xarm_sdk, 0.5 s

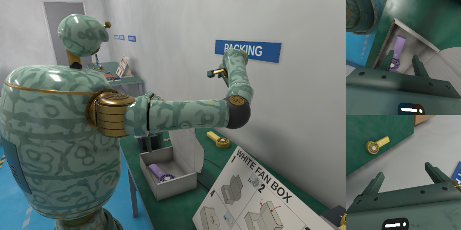R 671 -217 360, 57 48 -67, 22 70 68, 110. L 340 -79 129, 2 -4 -100, 100 -7 2, 51. Base. Camera -185 -717 605, 66 65 -37, 70 -72 -2
right.set_servo_cartesian([671.0, -216.6, 360.4, 134.3, 17.2, 146.0])
right.set_gripper_position(850)
left.set_servo_cartesian([340.3, -79.5, 128.8, 178.9, 2.1, 86.1])
left.set_gripper_position(392)
base.move(0.0, 0.0, 0.0)

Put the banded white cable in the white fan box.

right.set_servo_cartesian([671.0, -216.6, 360.4, 134.2, 17.2, 146.0])
left.set_servo_cartesian([401.9, 30.4, 139.9, 178.4, 5.7, 104.7])
base.move(0.0, -0.3, 0.0)
